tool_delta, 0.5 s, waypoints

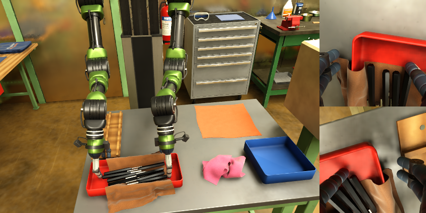R -249 682 655, 1 99 14, 8 -14 99, 76, tips 0 -47 146, 12 46 147, -12 46 147. L 0 682 663, -1 99 12, 13 12 -98, 104, tips 0 61 146, 12 -60 147, -12 -60 147. Base. Camera 1560, -2 54 84, 100 4 0

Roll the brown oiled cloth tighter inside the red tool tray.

R479505501500500499501t500500500i500500500m500500500 L496500500500500500501t500500500i500500500m500499500 B500500500
